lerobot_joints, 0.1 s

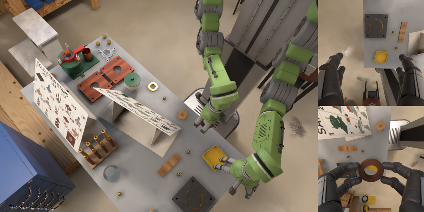R joints -44 -3 70 50 110 160 -26, 404 117 310, 0 0 -100, -100 0 0, 43, tips 18 -30 131, 18 30 131, -18 29 131, -18 -29 131. L joints 18 -9 85 37 120 147 -167, 503 334 313, 0 0 -100, 0 -100 0, 126, tips 18 74 147, 18 -74 147, -18 -74 147, -18 74 147. Torso joints 829. Base. Camera 804 206 1188, -32 -29 -90, -71 70 3
{"right_j1.pos": -44.1, "right_j2.pos": -3.2, "right_j3.pos": 70.2, "right_j4.pos": 50.0, "right_j5.pos": 109.7, "right_j6.pos": 159.9, "right_j7.pos": -26.4, "right_grip.pos": 34, "right_thumb_x.pos": 18.3, "right_thumb_y.pos": -29.7, "right_thumb_z.pos": 130.8, "right_index_x.pos": 18.4, "right_index_y.pos": 29.5, "right_index_z.pos": 130.8, "right_middle_x.pos": -18.4, "right_middle_y.pos": 29.1, "right_middle_z.pos": 130.8, "right_ring_x.pos": -18.4, "right_ring_y.pos": -29.1, "right_ring_z.pos": 130.8, "left_j1.pos": 17.6, "left_j2.pos": -9.0, "left_j3.pos": 84.7, "left_j4.pos": 36.8, "left_j5.pos": 120.3, "left_j6.pos": 147.4, "left_j7.pos": -167.3, "left_grip.pos": 100, "left_thumb_x.pos": 18.4, "left_thumb_y.pos": 74.0, "left_thumb_z.pos": 146.6, "left_index_x.pos": 18.4, "left_index_y.pos": -74.1, "left_index_z.pos": 146.5, "left_middle_x.pos": -18.4, "left_middle_y.pos": -74.1, "left_middle_z.pos": 146.5, "left_ring_x.pos": -18.4, "left_ring_y.pos": 74.1, "left_ring_z.pos": 146.5, "t1.pos": 829.5, "forward.pos": 0.0, "left.pos": 0.0, "turn_left.pos": 0.0}

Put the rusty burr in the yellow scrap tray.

{"right_j1.pos": -43.9, "right_j2.pos": -3.4, "right_j3.pos": 70.4, "right_j4.pos": 50.0, "right_j5.pos": 109.7, "right_j6.pos": 159.9, "right_j7.pos": -26.6, "right_grip.pos": 22, "right_thumb_x.pos": 18.3, "right_thumb_y.pos": -22.8, "right_thumb_z.pos": 127.8, "right_index_x.pos": 18.4, "right_index_y.pos": 19.6, "right_index_z.pos": 126.9, "right_middle_x.pos": -18.4, "right_middle_y.pos": 19.2, "right_middle_z.pos": 126.9, "right_ring_x.pos": -18.4, "right_ring_y.pos": -20.1, "right_ring_z.pos": 127.8, "left_j1.pos": 17.4, "left_j2.pos": -9.0, "left_j3.pos": 84.7, "left_j4.pos": 36.8, "left_j5.pos": 120.2, "left_j6.pos": 147.4, "left_j7.pos": -167.1, "left_grip.pos": 100, "left_thumb_x.pos": 18.4, "left_thumb_y.pos": 74.0, "left_thumb_z.pos": 146.6, "left_index_x.pos": 18.4, "left_index_y.pos": -74.1, "left_index_z.pos": 146.5, "left_middle_x.pos": -18.4, "left_middle_y.pos": -74.1, "left_middle_z.pos": 146.5, "left_ring_x.pos": -18.4, "left_ring_y.pos": 74.1, "left_ring_z.pos": 146.5, "t1.pos": 829.6, "forward.pos": -5.2, "left.pos": 45.4, "turn_left.pos": 0.0}
